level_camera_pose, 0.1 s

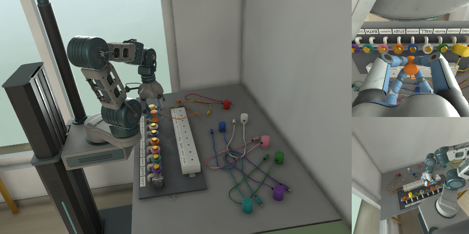R -156 614 1061, 1 100 0, 63 -1 78, 27, tips 0 -22 156, 24 0 156, 0 25 156, -22 0 157. Base. Camera 782, -5 52 85, 100 10 0
R461653515501600500563499578027t500500500i500500500m500500500r500500500 B500500500

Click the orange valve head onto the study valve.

R459659505500600500563500578013t500531481i456500466m500455465r546500463
